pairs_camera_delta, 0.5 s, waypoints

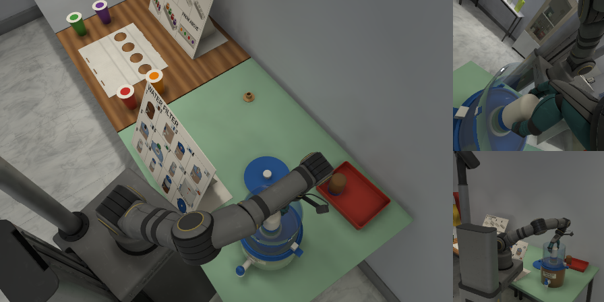R 122 178 985, 6 49 87, -94 32 -11, 50, tips 12 9 104, 18 72 106, 3 71 105. Base. Camera 1199, -7 -49 -87

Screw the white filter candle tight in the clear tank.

position x=+0 y=+0 z=+0 grip=-22 thumb thumb_x=+1 thumb_y=+21 thumb_z=-3 index index_x=-1 index_y=-17 index_z=-1 middle middle_x=+0 middle_y=-11 middle_z=-1
